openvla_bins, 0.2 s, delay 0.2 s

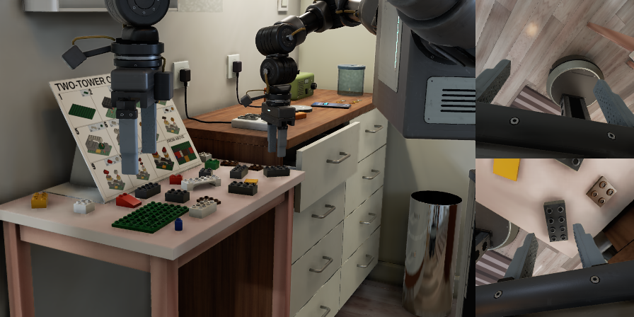R 103 -23 1666, -1 97 23, -36 -22 90, 48. L -134 -6 869, -1 97 24, 7 -24 97, 110. Base. Camera 441, 1 -97 -24

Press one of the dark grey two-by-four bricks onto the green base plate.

127 129 128 129 130 129 111 128 128 128 128 128 128 255 128 128 128
